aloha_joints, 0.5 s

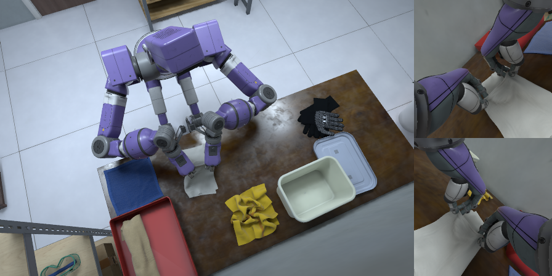R joints 96 34 -54 122 45 -94 49, 524 -56 69, 2 1 -100, 95 31 2, 0, tips 16 42 122, 24 57 125, 6 57 124, -10 43 56. L joints 103 35 -62 120 47 -91 55, 526 41 69, 2 -1 -100, -95 31 -2, 0, tips 16 -43 122, 23 -58 124, 6 -55 124, -10 -43 56. Torso joints 266. Base. Camera 817 -68 1200, -33 11 -94, 33 95 0
[1.804, 0.604, -1.083, 2.103, 0.826, -1.584, 0.957, 0.00, 0.016, -0.043, 0.122, 0.023, -0.058, 0.124, 0.006, -0.055, 0.124, -0.010, -0.043, 0.056, 1.684, 0.598, -0.936, 2.126, 0.790, -1.644, 0.858, 0.00, 0.016, 0.042, 0.122, 0.024, 0.057, 0.125, 0.006, 0.057, 0.124, -0.010, 0.043, 0.056, 0.266, 0.000, 0.000, 0.000]

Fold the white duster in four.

[1.886, 0.592, -1.052, 2.106, 0.891, -1.636, 0.962, 0.00, 0.017, -0.049, 0.120, 0.022, -0.053, 0.123, 0.005, -0.052, 0.122, -0.010, -0.043, 0.056, 1.760, 0.575, -0.896, 2.130, 0.842, -1.714, 0.858, 0.00, 0.016, 0.050, 0.119, 0.023, 0.053, 0.123, 0.006, 0.053, 0.122, -0.010, 0.043, 0.056, 0.266, 0.000, 0.000, 0.000]
